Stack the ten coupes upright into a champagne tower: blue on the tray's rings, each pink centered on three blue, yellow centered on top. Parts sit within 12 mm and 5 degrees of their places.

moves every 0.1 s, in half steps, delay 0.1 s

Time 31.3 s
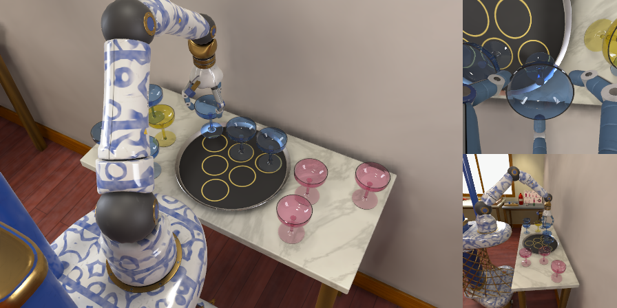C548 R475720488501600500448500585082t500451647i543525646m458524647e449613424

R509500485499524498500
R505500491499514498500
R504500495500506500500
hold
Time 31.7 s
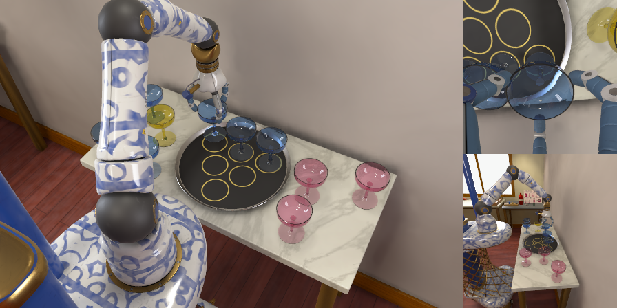C548 R477720485501600500462501593082t500451647i543525646m458524647e449612424

hold
hold
R496502498498500501500i486490498
R490508497
R493512498501500502500
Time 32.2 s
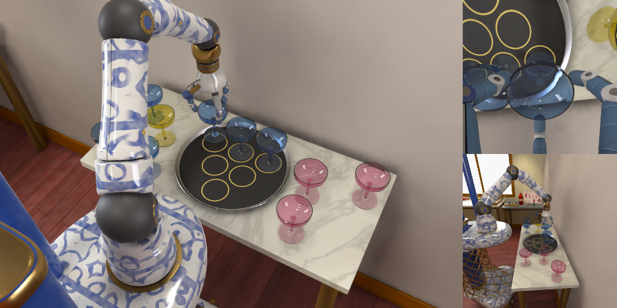C548 R477721485500600499462501593082t500451647i543524646m458524647e449612424

R497516500
R500520500e495512509
R500522500
R500516500
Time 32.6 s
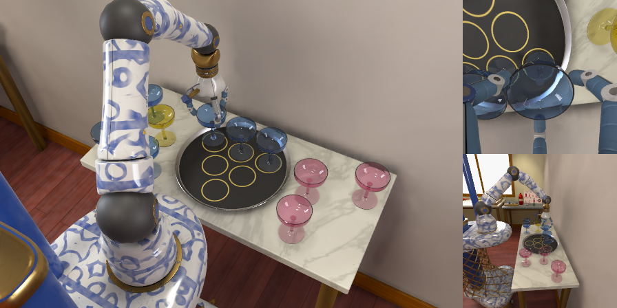C548 R476725485500600500463500593082t500451647i543524646m458524647e448614425

R500512500
R500508500
hold
R502500499
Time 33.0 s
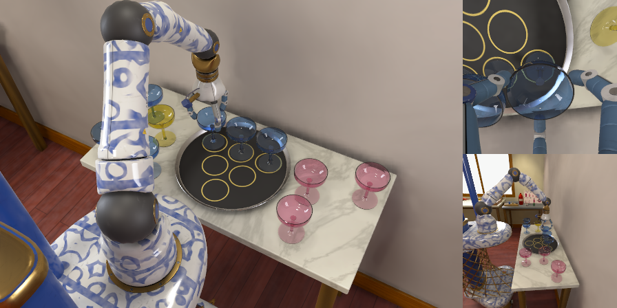C548 R476728485500600500462500593082t500451647i543524646m458524647e448615427

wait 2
Rt500508499i489493499m511494499
Rt500503500i496498500m504498500
Rt500499500i501500500m499500500
Rt500499500i501501500m499501500
Rt500498500i501501500m499501500
Rt500498500i502501500m498501500
Rt500495500i505502500m495503500
Rt500494500i505503500m494503500
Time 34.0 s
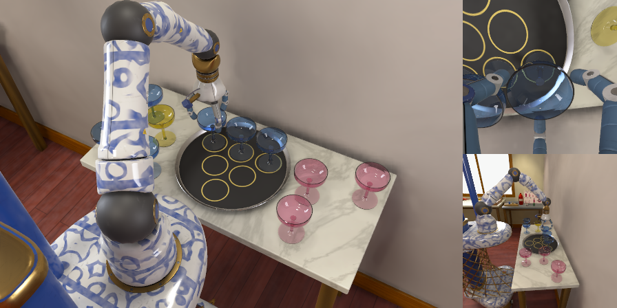C548 R476728485500600500462500593090t500447647i546526647m455526647e448615427

Rt500496500i503502500
Rm498501500
hold
hold
R499478498
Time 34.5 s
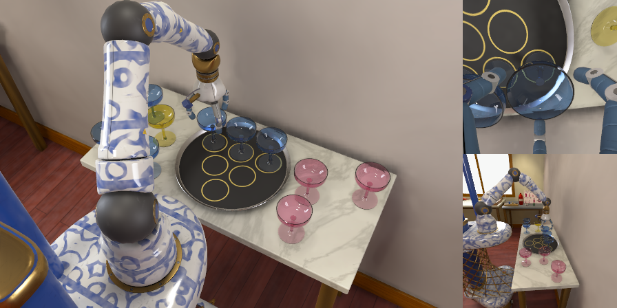C548 R476728485500600500462500593097t500443647i549528647m451528647e448615427

R497456500
R489444506
R478444514500502500500
R457460526500508500500
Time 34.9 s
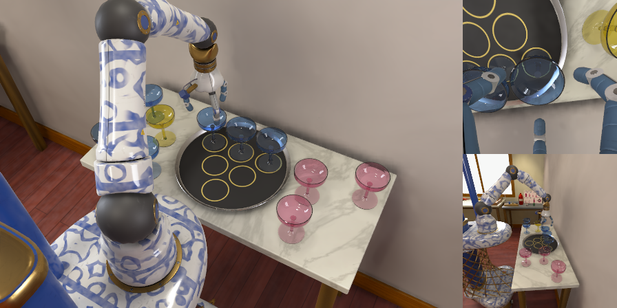C548 R474717486500600500463500593097t500443647i549528647m451528647e447611422

R435480537500512500500
R419494549500518500500
R412498553500522500500
R409500552500522500500
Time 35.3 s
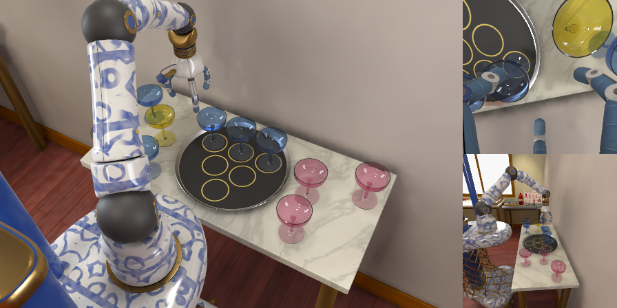C548 R457714496500600500476500597097t500443647i549528647m451528647e439615426

R409502552501522502500e452538527
R410504554501524502500
R410506554501524502500
R420512547503522500500
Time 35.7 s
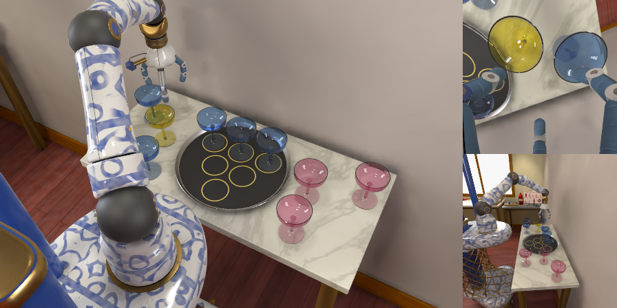C548 R437715507500600499493501600097t500443647i549528647m451528647e429624432

R434518538502522499500
R458526525500520500500
R480532513501514502500
R494520505501508502500
